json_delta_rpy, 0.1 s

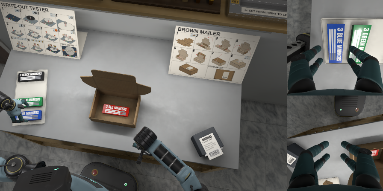R 347 -210 1016, 3 0 -100, -1 100 0, 28, tips 19 -22 131, 19 22 131, -19 22 131, -19 -22 131. L 302 465 896, 0 0 -100, 91 41 0, 67, tips 18 41 131, 19 -42 131, -19 -41 131, -19 42 131. Base. Camera 194 -275 2165, 31 13 -94, 34 -94 -2

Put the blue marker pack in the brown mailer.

{"left": {"position": {"x": 0.3, "y": -0.3, "z": -11.4}, "grip": 0.51}}
